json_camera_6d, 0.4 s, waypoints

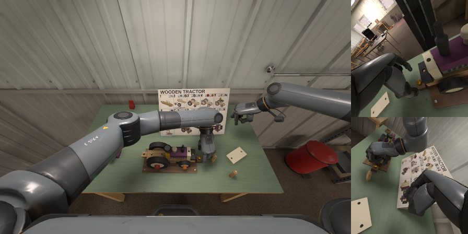R 323 28 648, 0 64 77, -94 -27 22, 0, tips 24 44 81, 23 47 124, 6 44 75, -13 40 67. L 140 196 647, -2 66 75, -22 -74 64, 33, tips 17 -13 124, 27 -81 125, 6 -43 75, -13 -40 67. Base. Head 0 50. Camera 1527, 0 -64 -77
{"right": {"position": [0.323, 0.028, 0.648], "rotation": [-0.345, 0.721, -0.601, -0.939, -0.266, 0.219], "gripper": 0.000, "thumb": [0.024, 0.044, 0.081], "index": [0.023, 0.047, 0.124], "middle": [0.006, 0.044, 0.075], "ring": [-0.013, 0.040, 0.067]}, "left": {"position": [0.140, 0.196, 0.647], "rotation": [-0.976, 0.150, -0.157, -0.217, -0.738, 0.639], "gripper": 0.033, "thumb": [0.017, -0.013, 0.124], "index": [0.027, -0.081, 0.125], "middle": [0.006, -0.043, 0.075], "ring": [-0.013, -0.040, 0.067]}, "base": [0.000, 0.000, 0.000], "head": [0.002, 0.873]}

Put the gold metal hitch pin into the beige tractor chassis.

{"right": {"position": [0.322, 0.028, 0.647], "rotation": [-0.345, 0.721, -0.601, -0.939, -0.266, 0.219], "gripper": 0.000, "thumb": [0.024, 0.044, 0.080], "index": [0.024, 0.047, 0.124], "middle": [0.006, 0.044, 0.075], "ring": [-0.013, 0.040, 0.067]}, "left": {"position": [0.141, 0.201, 0.654], "rotation": [-0.974, 0.157, -0.165, -0.227, -0.737, 0.637], "gripper": 0.022, "thumb": [0.017, -0.016, 0.124], "index": [0.026, -0.070, 0.124], "middle": [0.006, -0.043, 0.075], "ring": [-0.014, -0.040, 0.066]}, "base": [0.000, 0.000, 0.000], "head": [0.002, 0.874]}
